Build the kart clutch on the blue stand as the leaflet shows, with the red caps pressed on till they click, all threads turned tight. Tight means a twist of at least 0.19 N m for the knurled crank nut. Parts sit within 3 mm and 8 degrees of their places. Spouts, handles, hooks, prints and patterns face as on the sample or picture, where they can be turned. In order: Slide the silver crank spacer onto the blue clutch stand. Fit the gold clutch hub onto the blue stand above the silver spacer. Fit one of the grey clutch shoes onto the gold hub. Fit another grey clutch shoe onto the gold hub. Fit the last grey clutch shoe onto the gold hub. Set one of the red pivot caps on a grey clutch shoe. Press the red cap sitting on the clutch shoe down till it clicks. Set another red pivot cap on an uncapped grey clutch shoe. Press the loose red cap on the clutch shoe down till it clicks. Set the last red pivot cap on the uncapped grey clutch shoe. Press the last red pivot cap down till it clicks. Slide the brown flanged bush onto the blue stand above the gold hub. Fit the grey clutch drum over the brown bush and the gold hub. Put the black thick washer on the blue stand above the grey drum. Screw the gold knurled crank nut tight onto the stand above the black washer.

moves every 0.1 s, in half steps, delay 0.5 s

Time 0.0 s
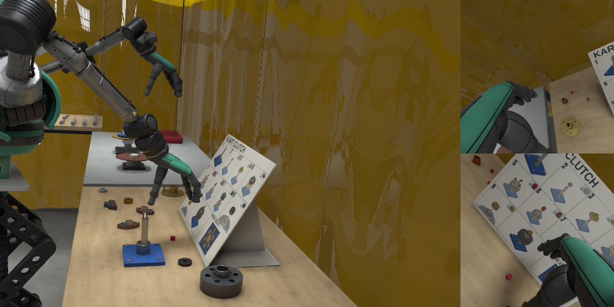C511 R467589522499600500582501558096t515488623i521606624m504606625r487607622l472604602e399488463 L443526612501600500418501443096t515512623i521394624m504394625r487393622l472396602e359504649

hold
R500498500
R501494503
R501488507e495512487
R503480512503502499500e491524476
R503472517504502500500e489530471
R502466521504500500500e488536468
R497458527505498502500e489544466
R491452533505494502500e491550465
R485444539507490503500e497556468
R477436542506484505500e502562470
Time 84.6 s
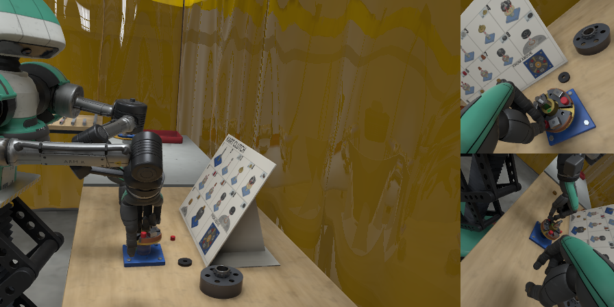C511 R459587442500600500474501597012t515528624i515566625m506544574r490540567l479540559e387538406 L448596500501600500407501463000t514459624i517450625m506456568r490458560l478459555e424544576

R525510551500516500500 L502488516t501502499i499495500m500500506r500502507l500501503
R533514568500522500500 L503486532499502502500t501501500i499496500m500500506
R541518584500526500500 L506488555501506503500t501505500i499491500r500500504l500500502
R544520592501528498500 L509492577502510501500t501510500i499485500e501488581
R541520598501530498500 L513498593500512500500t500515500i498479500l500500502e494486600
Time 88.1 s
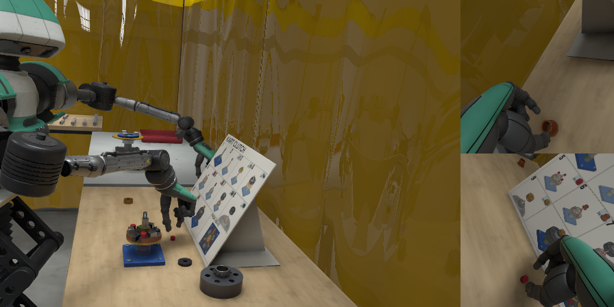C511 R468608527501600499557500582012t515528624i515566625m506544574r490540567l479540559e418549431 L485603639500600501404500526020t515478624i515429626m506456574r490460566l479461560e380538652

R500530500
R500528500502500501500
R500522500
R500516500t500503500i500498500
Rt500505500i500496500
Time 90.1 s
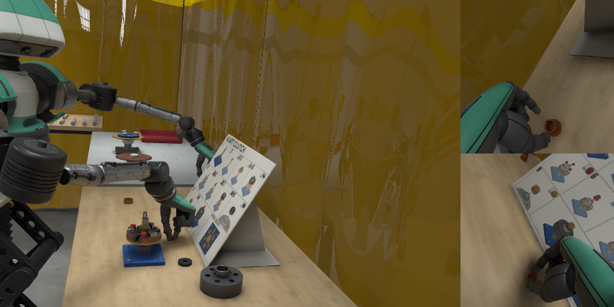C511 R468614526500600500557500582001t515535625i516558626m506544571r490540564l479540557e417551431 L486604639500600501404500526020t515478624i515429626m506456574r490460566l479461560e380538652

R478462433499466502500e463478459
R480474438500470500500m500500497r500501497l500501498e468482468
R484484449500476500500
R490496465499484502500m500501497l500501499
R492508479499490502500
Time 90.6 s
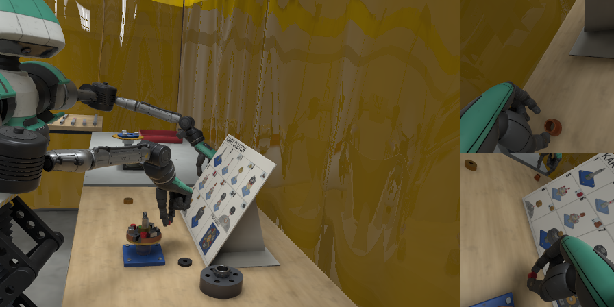C511 R464599515501600500534500594001t515535625i516558626m507544567r490540560l479540554e411545422 L485603639501600501404500526020t515478624i515429626m506456574r490460566l479461560e380538652

R496508489r500501499l500501499
hold
hold
Rr499502499
hold
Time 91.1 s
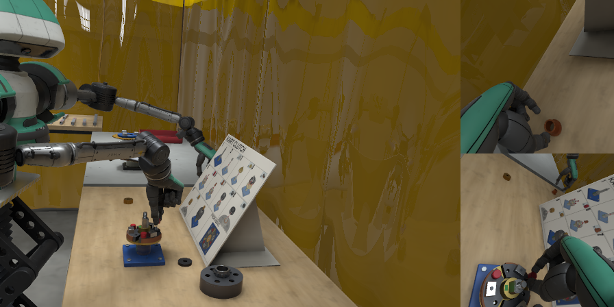C511 R461596503501600500515500599002t515535625i516558626m507545563r490541557l478541552e404542416 L485603639501600501404500526020t515478624i515429626m506456574r490460566l479461560e380538652

R500502500504500500500
R501502498508500501500
R499506497506500501500
R500508500
R500510500
R500510500
R500506500
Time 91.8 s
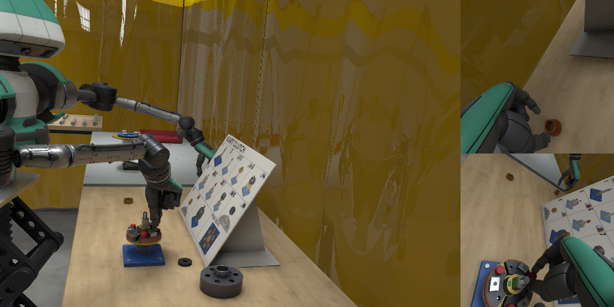C511 R460597502500600502514498599002t515535625i516558626m507545563r490543556l478542551e403543415 L485603639501600501404500526020t515478624i515429626m506456574r490460566l479461560e380538652

hold
hold
Rt501505498i501494498
Rt500499500i500499500
R500498500i500501500
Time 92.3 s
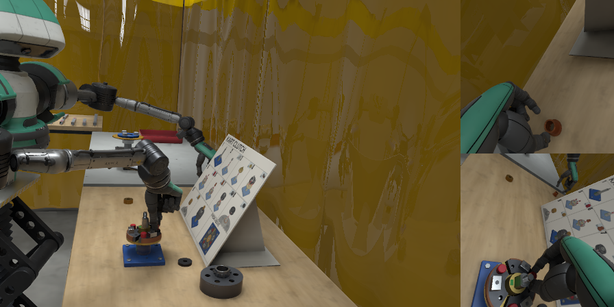C511 R460599502500600504514496599002t515535625i516558626m507545563r490543556l478542551e403544415 L485603639501600501404500526020t515478624i515429626m506456574r490460566l479461560e380538652

Rt500499500i500502500
R498494499t500498500i500502500
R498492499t500497500i499503500
R500488500498500499500t500507500i500494500m500498512r500497510l501497509
R503488503494500499500t500507500
R502490505493500501500t500507499i501492499
R501494503t500507499i501493499
R500496500t501506498i501494498m500501500
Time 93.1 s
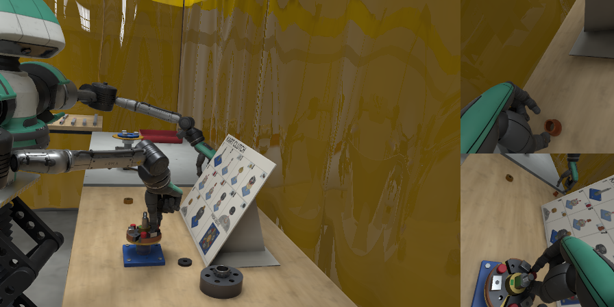C511 R460598502500600504514496599006t515532625i516561626m507545563r490543556l478542551e403543415 L485603639501600501404500526020t515478624i515429626m506456574r490460566l479461560e380538652

Rt501509497i502491497m500500497r500501498l500500498
R498502499t501510497i502489496r500500497l501500497
R500504500t501511496i502488496m500500497
R500506500t501512496i502488495m500500497r500500497l501501497
R500508500i502487495m500500497r500500497
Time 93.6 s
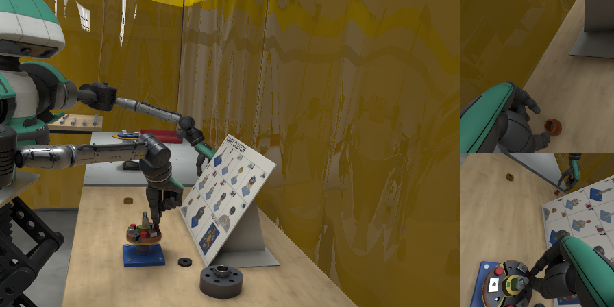C511 R461596503500600500514500599000t515540624i516553626m507543574r490540566l479539560e404543416 L485603639501600501404500526020t515478624i515429626m506456574r490460566l479461560e380538652

R498512499t501510497i501490496m500500497l500500498
R496516498t501512496i501488495m500500497r500501497l500500498
R496520498m500500497l500500498
R496524498m500500497r500501497l500501498
R496528498m500500497l500501498
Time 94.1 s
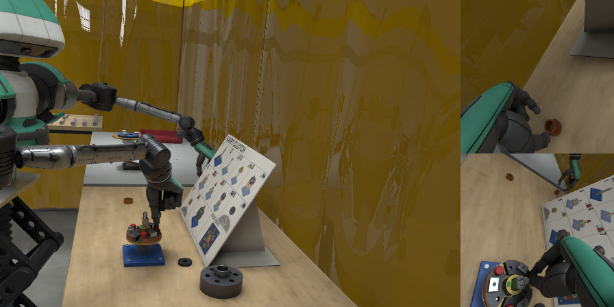C511 R461597503500600500514500599000t515541624i518551625m507543570r490540562l479540556e404543416 L485603639501600501404500526020t515478624i515429626m506456574r490460566l479461560e380538652

R495532498m500501498r500501498
R495536498m500501498l500501499
R503502499499500502500m500501499r500501499l500501499
Rr500501499
hold
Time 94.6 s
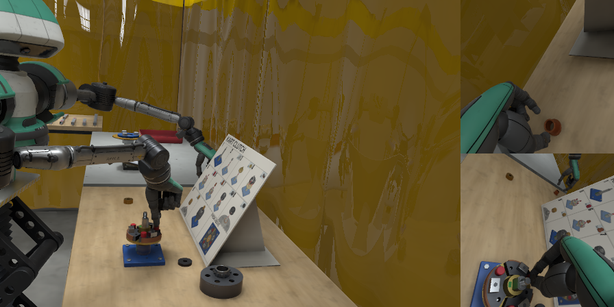C511 R460597503501600500515499599000t514542624i517551625m507544565r490541558l478540553e404543416 L485603639501600501404500526020t515478624i515429626m506456574r490460566l479461560e380538652

L500498500
hold
hold
R500504500
R500502500499498502500t502511496i502489496r500500501 L500506500
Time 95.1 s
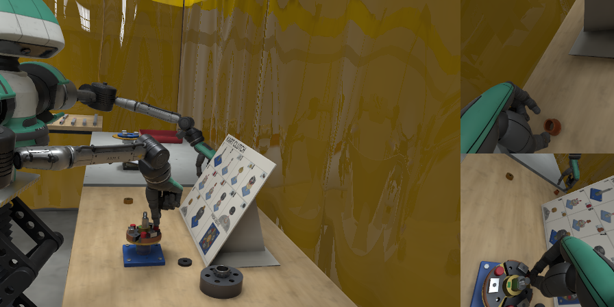C511 R461597503501600500515500599000t514541624i517551625m507545563r490542556l478542551e404543416 L486604639500600501404500526020t515478624i515429626m506456574r490460566l479461560e380539652

R498498499t502506498i501494498m500499504r500498502l501499503 L498516499498500499500
R498496499t501499500i500501500m500498508r500498506l501497505 L496526500
Rt501497500i500504500m500500507l501498507 L496534500
Rm500500506 L498532499t500494500i500506500
Rm500500505r500500502l500500503 L500524500
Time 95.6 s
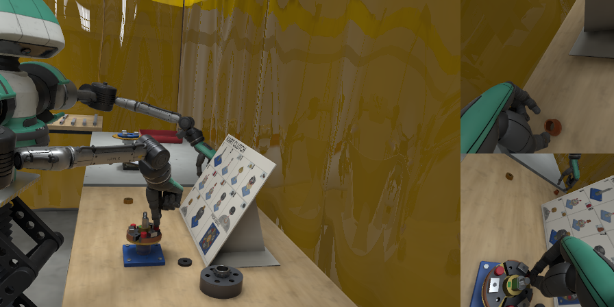C511 R461597503501600500515500599000t514542624i517551625m507545563r490543556l478542551e404543416 L485603639501600501404500526020t515478624i515429626m506456574r490460566l479461560e380539652

Rr500500502l500500502 L500514500t500494500i500507500
Rr500500502 Lt500495500i500507500
Rr500500502 Lt500495500i500502500
Rr500500502 Lt501496499i501506498
Lt501492497i502510496m500500497r500500497l500500498
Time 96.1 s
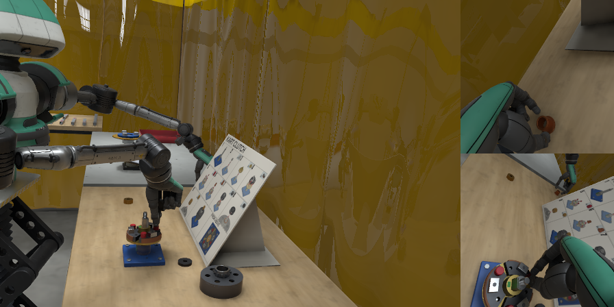C511 R461597503500600500514500599000t515539624i517555625m507543572r490541562l479539558e404543416 L485611639501600501404501527016t515475625i515432626m506456574r490460566l479461560e381541651

Rr500500501 Lt501488496i502515495
Li502513496m500500497r500500497l501500497
Lt502487496m500500497r500500497
R500498500 L500498500m500500497r500500497l501500498
R506492496500506500500 L496488494m500500497r500500497l500500498
